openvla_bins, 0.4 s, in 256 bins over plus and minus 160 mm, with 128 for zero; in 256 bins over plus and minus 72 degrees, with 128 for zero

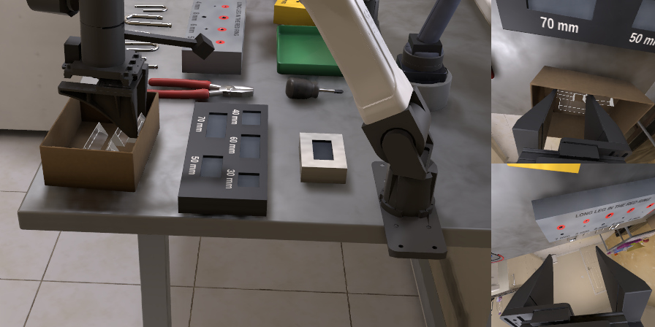R -11 -383 1447, -70 69 16, 18 39 -90, 75. L -151 -59 1061, -6 85 53, -9 52 -85, 49. Camera 564, 3 -84 -54

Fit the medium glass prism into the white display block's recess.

128 128 128 128 128 128 255 130 95 106 128 127 128 157
